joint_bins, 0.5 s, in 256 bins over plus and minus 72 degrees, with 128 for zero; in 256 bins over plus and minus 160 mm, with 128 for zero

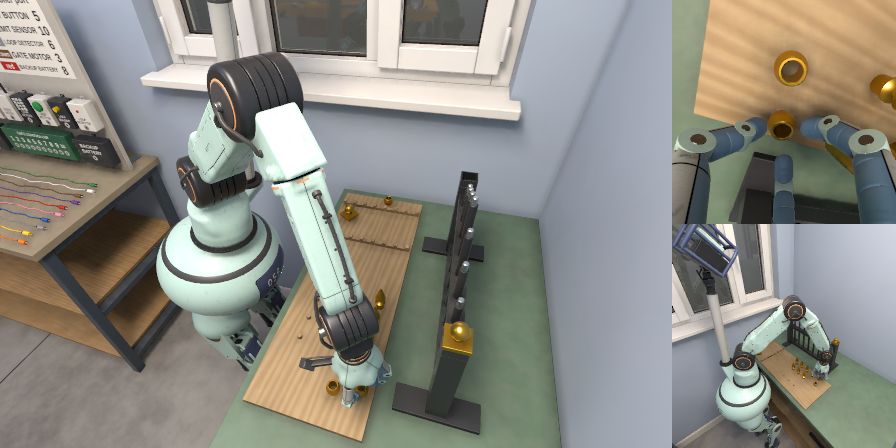R joints 33 36 111 18 30 -131, 394 -231 55, 5 9 -99, 13 99 10, 36, tips 0 -26 147, 22 13 147, -22 13 146. Torso joints 304. Base. Camera 488 -555 787, -27 70 -67, 95 32 -5

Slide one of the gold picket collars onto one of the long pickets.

128 133 127 131 124 125 64 128 128 128 128 128 128 128 128 128 128 128 128 128
